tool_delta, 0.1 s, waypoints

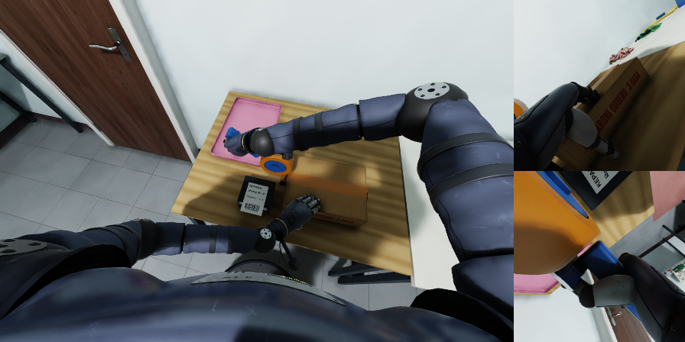R -57 541 461, -16 28 95, -56 77 -32, 0, tips 71 36 79, 19 34 72, 6 49 73, -10 51 68, -13 28 73. L 178 700 222, 42 85 32, -67 53 -52, 96, tips 15 12 123, 21 -104 125, 4 -106 125, -13 -107 121, -28 -104 102. Base. Head 7 60. Camera 757, 0 87 50, 100 0 0

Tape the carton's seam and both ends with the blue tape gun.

R515510506499502496501t503504491i500502497m500499500r500500500l501501495 L499507506496500500490t500499500i501513503m500506501r500500500l500500500 B500500500 E498499
